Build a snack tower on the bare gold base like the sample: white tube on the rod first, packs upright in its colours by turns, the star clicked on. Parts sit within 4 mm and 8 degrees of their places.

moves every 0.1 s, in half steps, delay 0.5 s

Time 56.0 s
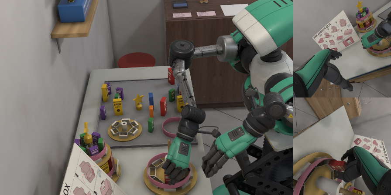C535 R505732469453588506495504400025t516519624i516575625m506544574r490540566l478539559e523676574 L543687434500600500599500514096t515512623i521394624m504394625r487393622l472396602e640677418

R500482500
R500458500
R500426500
R500398500
R501386509500498500500e506448513
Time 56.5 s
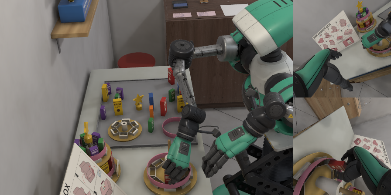C535 R505732470453588506495504400026t515518625i515575625m506544574r490540566l478539559e523675574 L543687434500600500599500514096t515512623i521394624m504394625r487393622l472396602e640677418

R503390522500494500500e505450525
R510410549500482500500e496468558
R514438586501468498500e489492599
R518464615501460498500e490512629
